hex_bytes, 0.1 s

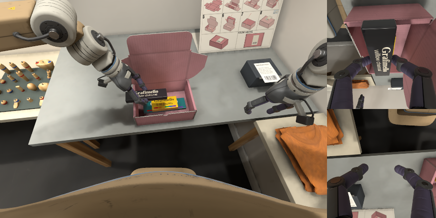R 307 406 226, 0 99 11, -100 0 -1, 50, tips 0 -34 146, 0 33 146. L -69 434 311, 46 89 5, -12 0 99, 34, tips 0 25 146, 0 -25 146. Base. Head 0 60. Camera 562, 0 87 50, 100 0 0

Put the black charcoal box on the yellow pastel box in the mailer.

8008008008008008009A08008008008008008007698198E5800800800D87800800800800800800800800800800800
